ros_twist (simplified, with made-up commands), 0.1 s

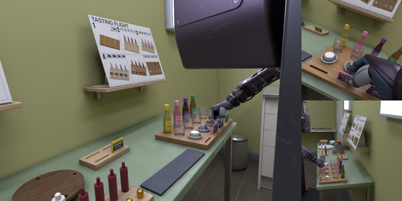R 443 -377 911, -11 37 -92, 93 38 4, 4, tips 13 30 105, 20 46 106, 6 47 105, -9 36 47, -18 35 43. Base. Camera -141 263 1178, 86 -47 -18, -49 -87 -4

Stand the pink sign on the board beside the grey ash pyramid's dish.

twist: {linear: {x: 0.018, y: -0.031, z: 0.089}, angular: {x: 0.00, y: 0.00, z: 0.00}}
gripper: {position: 0.022}
thumb: {thumb_x: 0.000, thumb_y: -0.039, thumb_z: 0.000}
index: {index_x: 0.002, index_y: 0.041, index_z: -0.001}
middle: {middle_x: 0.001, middle_y: 0.038, middle_z: -0.001}
ring: {ring_x: 0.002, ring_y: -0.008, ring_z: 0.017}
little: {little_x: -0.003, little_y: -0.011, little_z: 0.023}
cmd_vel: {linear: {x: 0.000, y: 0.000}, angular: {z: 0.00}}
